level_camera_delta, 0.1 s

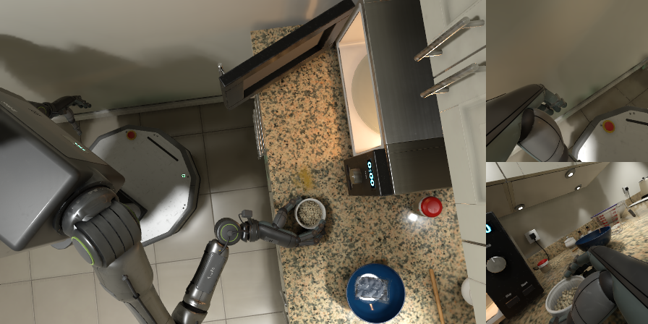R 194 1144 -58, 74 36 57, 66 -20 -72, 79, tips 18 8 148, 25 101 150, 5 109 149, -15 103 145, -32 100 132. L -675 1608 315, 29 87 -39, -6 -39 -92, 114, tips 18 13 147, 25 -124 148, 5 -125 149, -15 -125 145, -33 -123 122. Camera 2098, 0 100 8, 100 0 0

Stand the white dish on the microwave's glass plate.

R500499500500500500480t501521499i500492499m500492500r500497500l499504498 L500500500500500500500
